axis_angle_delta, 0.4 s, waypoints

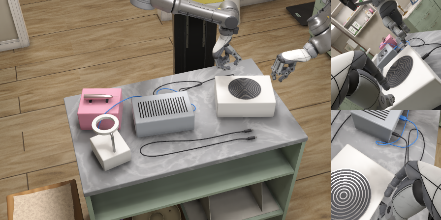R 540 72 132, 20 56 -81, 3 -83 -56, 8, tips 17 34 122, 18 68 124, 7 47 80, -11 43 72. L 641 235 139, 19 -34 -92, 3 94 -34, 1, tips 17 -38 133, 17 -65 134, 7 -47 79, -11 -43 70. Base. Camera 2025 -300 1338, -72 4 -69, 8 100 -3

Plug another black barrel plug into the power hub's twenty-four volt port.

right position: 4.5 -0.1 -0.1; rotation: -0.35 -0.07 0.93 17.8; gripper: 0.7; thumb: 0.0 0.0 0.0; index: 0.0 0.0 0.0; middle: 0.0 0.0 0.0; ring: 0.0 0.1 0.0
left position: 0.0 -0.1 0.0; gripper: 0.7; thumb: 0.0 0.5 0.1; index: 0.0 -0.3 0.2; middle: 0.0 0.0 0.1; ring: 0.0 -0.1 0.1
base: 0.0 0.0 0.0
